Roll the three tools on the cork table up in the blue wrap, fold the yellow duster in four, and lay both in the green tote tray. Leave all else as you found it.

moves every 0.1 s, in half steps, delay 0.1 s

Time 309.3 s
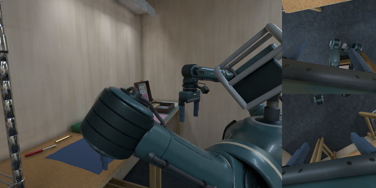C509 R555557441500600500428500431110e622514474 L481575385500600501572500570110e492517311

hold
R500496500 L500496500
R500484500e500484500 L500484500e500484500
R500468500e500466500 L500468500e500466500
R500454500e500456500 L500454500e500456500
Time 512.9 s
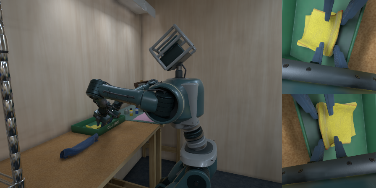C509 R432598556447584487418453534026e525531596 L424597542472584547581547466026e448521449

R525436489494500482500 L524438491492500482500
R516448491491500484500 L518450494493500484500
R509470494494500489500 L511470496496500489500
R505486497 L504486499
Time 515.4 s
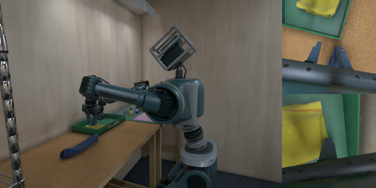C509 R404604566458589517418454534000e500538566 L419583514492596526591518461040e447516430

hold
R500502500
hold
R500504500
R502504502
R505504505
R506504509
R508504512
R508504512
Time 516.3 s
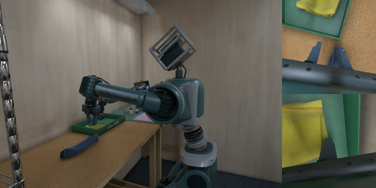C509 R405604566458589517418454534000e501538567 L419583514492596526591518461040e447516430

R510504512
hold
R503504507
R502504502
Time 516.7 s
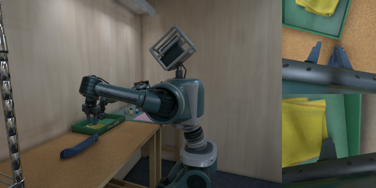C509 R406604568458589517418454534000e502537570 L420583514492596526591518461040e447516430

R502504502
hold
R502504502496498501500 L493500515503500503491
R502504502487494505500 L479502542512502509500
R502504502478490508500 L468504565517504514485
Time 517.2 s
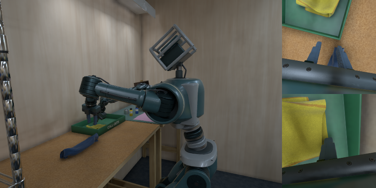C509 R406604568457589516418454534000e502537571 L419583515491596527590519462037e447517430

R502506502476486509500 L465504570519504514500
R502506502478486510500 L465504568521504515490
R502506502478488510500 L465504568521504517500
R502506500476488509500 L469506569517504514495
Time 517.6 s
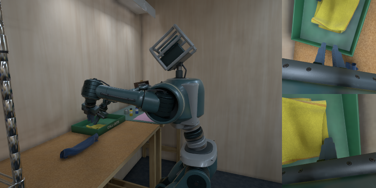C509 R407604568450587498418454534000e507540578 L412584529483590540587533463013e446521437

R502506500476486509500 L475510568516504512500
R502506500476486507500 L482518566510502508500
R502506502478486510500 L489524563505500505500
R502506502482490508500 L495530562502500502494
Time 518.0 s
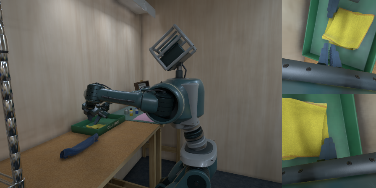C509 R407603568446581478418455535000e511545582 L406586543477583550582544465006e447527447

L497532563
L497532554
L499532541
L499530524
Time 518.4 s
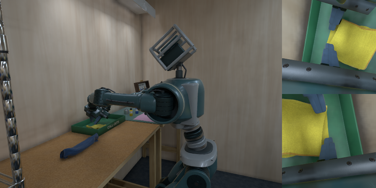C509 R407603569444577470418454535000e512548583 L406592556476583551582545465000e451534462

L499530512
L499530506
L501530504
L502522502
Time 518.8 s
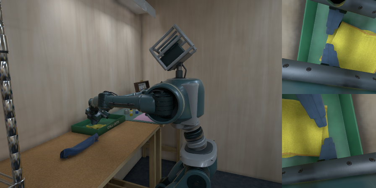C509 R407603569444577470418454535000e512548583 L406599560476583551582545465000e454539467

hold
L498502500
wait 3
L500502502
L500504502
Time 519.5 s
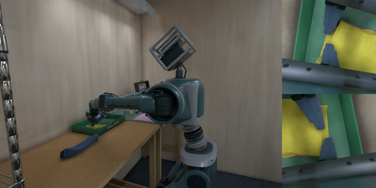C509 R407603569444577469418454535000e512548583 L406601560476583551582546465000e454541468

L500504500
L498504498
L495504495
L493504494
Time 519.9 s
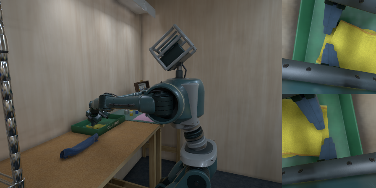C509 R407603569444577470418454535000e512548583 L406602560476583551582546465000e454541468

L491504492
L491504492
L491504492
L491504492
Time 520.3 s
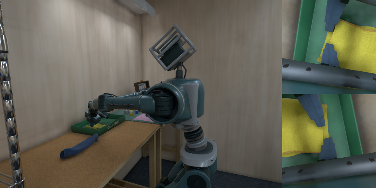C509 R407603569444577469418454535000e512548583 L405602558476583551582546465000e454541467

L491504492
L493504492
hold
hold
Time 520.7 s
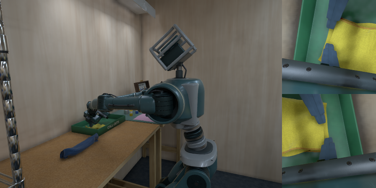C509 R407603569444577469418454535000e512548583 L403602557476583551582546465000e453541465

hold
R503486503 L500484498
R510466502500500498510 L505466495498500500510
R524450495501500494508 L520454484498500498508
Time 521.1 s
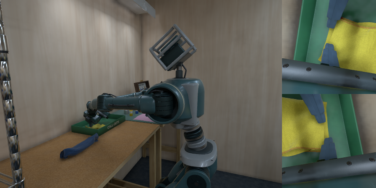C509 R407602569444577470418454535000e512548584 L403601557476583551582545465000e453541465

R541450482504502491515 L537454469495498493517
R560454470507506485500 L549458451494498491500
R576460461508506481518 L559462443490498490516
R585460457509506479500 L562462438490498488500
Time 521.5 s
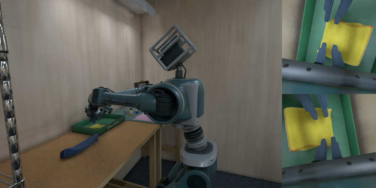C509 R416592565449581473416459535016e518538591 L410592550479585548584541465017e449530455

R582462460508506481505e527436518 L562464440490498488504
R560472470507504485500e520456510 L546474455492498490500
R535484481504502491500e509478504 L528484475
R514494493501502494500 L512494490497500497500
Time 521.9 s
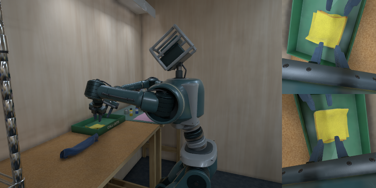C509 R431585558458588480413467536030e525527595 L421585539484589543587533464030e447521443

hold
hold
hold
R510502463504500493510 L503502447493500496511
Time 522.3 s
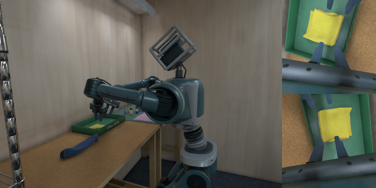C509 R434584556461590481412469537030e525525595 L424583537485590541588531464030e447519442

R522504425507502487521 L508504393485500493521
R526504407508502483500 L510504369483498492500
R525504411508502481522 L511506371483498494517
R527506414508502481500 L511506373481498494500e513482411
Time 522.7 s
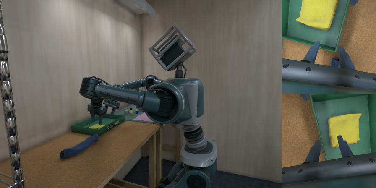C509 R438584544468594485410475537048e519522590 L425584519488594533589525462051e447517429

R527504412508502483514 L511504371481498492513
R527504412506502483500 L512504370481498492500
R525504411506502483512 L511504371481498492512
R527504412508502483500e458484430 L511504371479498491500
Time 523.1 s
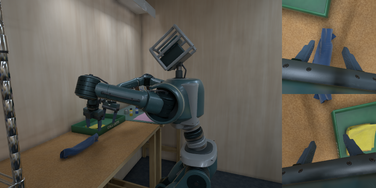C509 R443586525481598491408485537071e510519579 L427585492492598521591516461072e450515410

R527502414508502483513 L511504371479498491512
R527502412508502481500 L511504371481498494500
R524504415506502483505 L510504377483498494505
R519504439504502489500 L507502409487498495500
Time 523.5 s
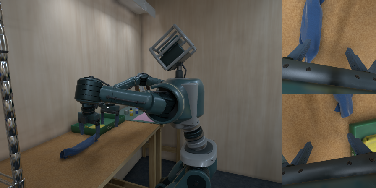C509 R449586506494600497408495538093e501517564 L430586465497600507592505461093e457517392

R511502466504502493500 L503502446491500496500
R505500487 L501500478
L500500492
hold
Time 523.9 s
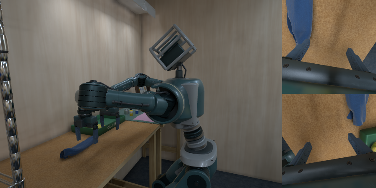C509 R452587497500600500408500539096e498517555 L431586451500600501592500461096e462519384

hold
B501501500
B509504500
B522510500
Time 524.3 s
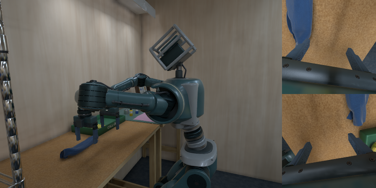C509 R452587497500600500408500539096e498517555 L430586451500600500592500461096e462519383

B535517500
B543521500
B544521500
B537517500
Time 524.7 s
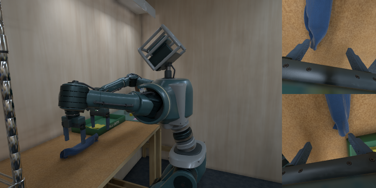C509 R435587497500600500408500539096e483517555 L413586451500600500592500461096e447519383

B523511500
hold
hold
hold
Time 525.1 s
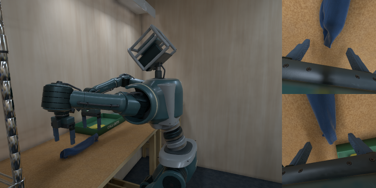C509 R425587497500600500408500539096e471518555 L404586451500600500592500461096e435519383

hold
L498502500
hold
hold
hold
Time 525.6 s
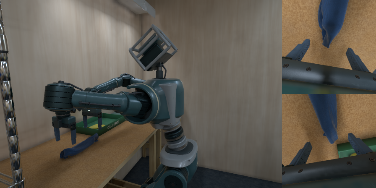C509 R426587497500600500408500539096e472518555 L404586451500600500592500461096e436519383

R496532501500502500478 L496532501500502500478
R494562501500504500500 L491560502
R496566501 L492566500
R498554500 L496554501
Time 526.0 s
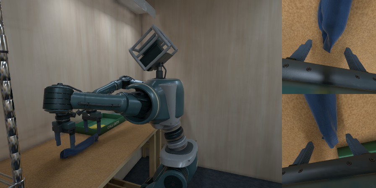C509 R425595497500600500409500540080e471521554 L403594451500600500592500460081e434521384

R500548500 L500548500
R500546500 L500546500
R500536500 L500536500
R500522500 L500522500e498516500
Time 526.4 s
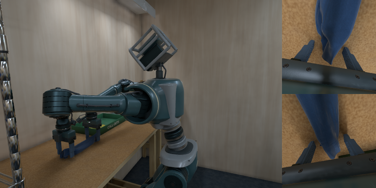C509 R425604497500600500409500540074e470527554 L403604451500600500592500460074e432525386

R500510500 Le501514496
L500502500
L500502500
hold
R500500500500500500485 L500502500500502500485
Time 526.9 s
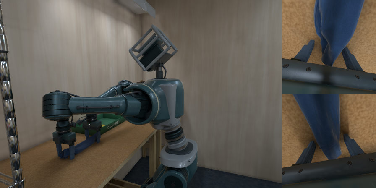C509 R425607497500600500409500540074e469529553 L403607451500600500592500460074e432527386

hold
hold
hold
R500500502500500500485 L500502500500500500485
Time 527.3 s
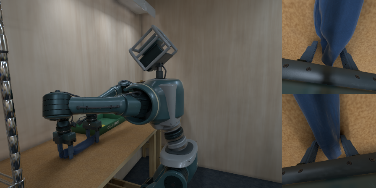C509 R425607497500600500409500540059e469529553 L403607451500600500591500459059e432527386

hold
hold
hold
R500500500500500500490 L500502500500500500490
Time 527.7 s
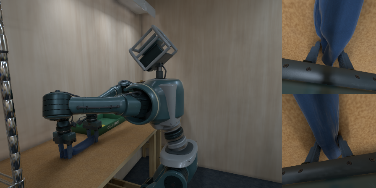C509 R425607497500600500409500540044e469529553 L403607451500600500591500459044e432527386

R500500500500500500490 L500502500500500500490
R500500500500500500494 L500502500500500500494
hold
hold
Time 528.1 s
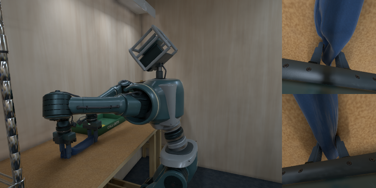C509 R425607497500600500409500540029e469529553 L403607451500600500591500459029e432527386

hold
R500500500500500500490 L500502500500500500490
R500500500500500500490 L500502500500500500490
R498500500500500500494 L500502500500500500494
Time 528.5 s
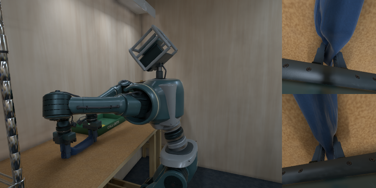C509 R425607497500600500409500540019e469529553 L403607451500600500591500459019e432527386

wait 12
R500502500
hold
hold
hold
hold
hold
hold
hold
hold
R500500500
hold
hold
hold
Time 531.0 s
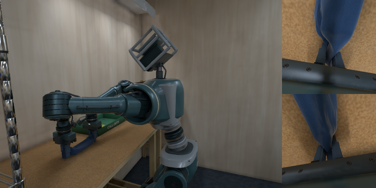C509 R425607497500600500409500540015e469529553 L403607451500600500591500459015e432527386

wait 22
R500500500500500500492 L500502500500500500492
R500500500500500500492 L500502500500500500492
R500500500500500500494 L500502500500500500493
hold
hold
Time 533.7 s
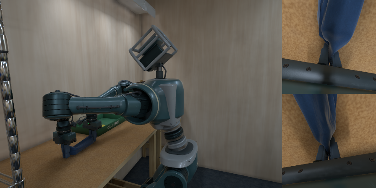C509 R425607497500600500409500540008e469529553 L403607451499600500591501459006e432527386

hold
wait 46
R500502500500500500505 L498502498500500500507
R500500500 L498500498
hold
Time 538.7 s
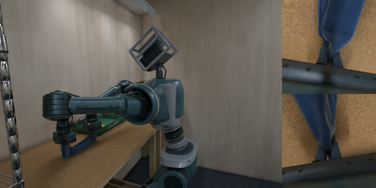C509 R425607497500600500409500540013e469529553 L403607451499600500591501459013e432527386

L500500500
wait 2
R500500500500500500493 L500500500500500500494
R500500500500500500493 L500500500500500500494
R500500500500500500495 L500500500500500500495
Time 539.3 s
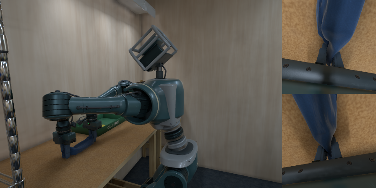C509 R425607497500600500409500540009e469529553 L403607451500600500591500459010e432527386

hold
hold
hold
L500500500500500500490
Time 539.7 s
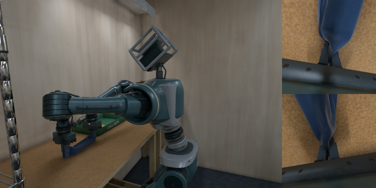C509 R425607497500600500409500540005e469529553 L403607451500600500591500459005e432527386

R500502502500500498490
hold
hold
hold
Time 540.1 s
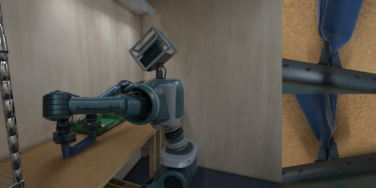C509 R425607497500600500409500540004e469529553 L403606451500600500591501459004e432527386

L500502500
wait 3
R500502500
R500490500 L500490500
R502470502 L498468500
R502452502 L498452498
R500446500 L500446498
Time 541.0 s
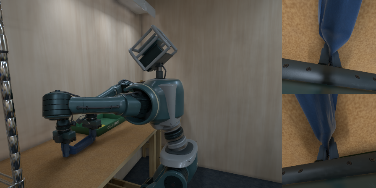C509 R425604497500600500409500540004e470528554 L403604451500600500591500459004e432527385

R500454498 L500454500
R500470500 L498468500
R502484500 L498484500
L500494500
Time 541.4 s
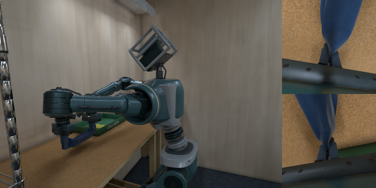C509 R425595497500600500409500540004e471523554 L403594451499600500591501459004e434524384

R500498500
hold
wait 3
R502500500 L502500500
hold
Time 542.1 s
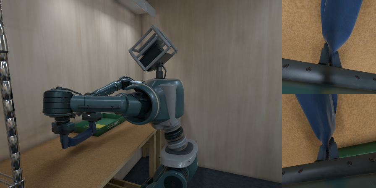C509 R425594497501600500409500540004e471522555 L403594451500600500591500459004e434524384

hold
R500498500
hold
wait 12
R500470508 L500472508
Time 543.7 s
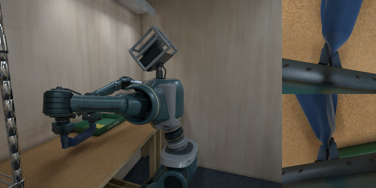C509 R425594497501600500409500540004e471522555 L403594451500600500591500459004e434524384

R500444518500500502500 L498444518
R496442536501500504500 L496442536500500502500
R495462554501500504500 L495460552501498504500e479472541
R492480574503500505500 L490480574503498507500e472472555
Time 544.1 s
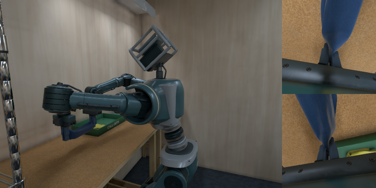C509 R425585502498600501409498540004e473518558 L403584456499600500591501459004e433521386

R491494590505500507500 L489494590504500509500e467480569
R489500598504498509500 L490502596504500509500e468486575
R489502600504498509500 L490502596506500509500e473486578
R489500598506500509500 L490500596506500509500e477490579
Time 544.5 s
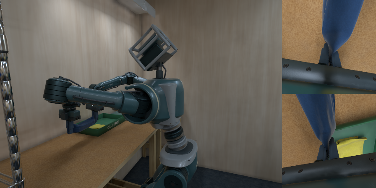C509 R422583522493600503409492540004e479515570 L400583475493600503591508460004e426516401

R489500598506500509500 L490500596506500509500
R489500598504500511500e539496549 L487500598506500511500
R489502598504500511500 L487500598504498511500
R489500598506500509500 L490500596504498511500
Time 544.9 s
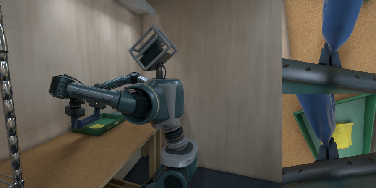C509 R420584543485599506409484539004e487515582 L398583496486599506591516461004e422515419

R489500598506500509500 L488502596506500511500
R489500598504500509500 L488500596506500509500
R491500598504500509500 L488500596506500509500
R491500598504500509500 L487500598506500511500
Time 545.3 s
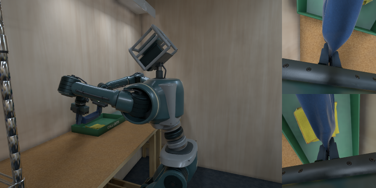C509 R417584564479597509411477538004e495517590 L396584517479597509590523462004e421516438

R490500596506500511500 L487500598504500511500
R489500598506498511500 L486500595504498511500
R489500598504498509500e528510520 L486500595506498511500
R490500596504500509500e523506515 L485500597506500511500
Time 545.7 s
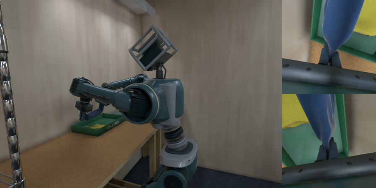C509 R415584582472595512412470537004e502520597 L394584536473596511588529463004e425519457

R491500592504500509500 L487500591506500511500
R494498568505500507500 L490498567504500509500
R496498540503500505500 L492498539503500507500
R499498516 L495498513
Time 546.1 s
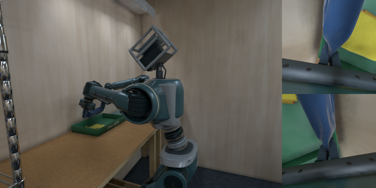C509 R413584602466593514414463536004e506522599 L392584556467593514586536464004e434525476

L496498501
hold
hold
hold
R498522500501502504500 L496522501502500502500
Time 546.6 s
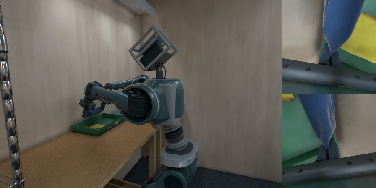C509 R413584603466593514414463535004e506522600 L392584556466593515586537464004e436526478

R496544501503502507500 L493544503501500504500
R497556503 L493556503503502507500
R497552503503502505500 L495552503503502507500
R498546502503502507500 L496544501
